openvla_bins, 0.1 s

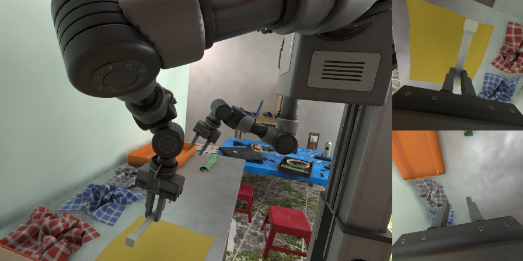R 1 84 930, -48 82 30, 84 53 -10, 40. L -111 216 544, -23 94 26, -93 -29 24, 16. Base. Camera 452, 8 -97 -21

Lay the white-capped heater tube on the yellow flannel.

128 128 128 128 128 128 93 121 139 131 126 129 121 32 128 128 128
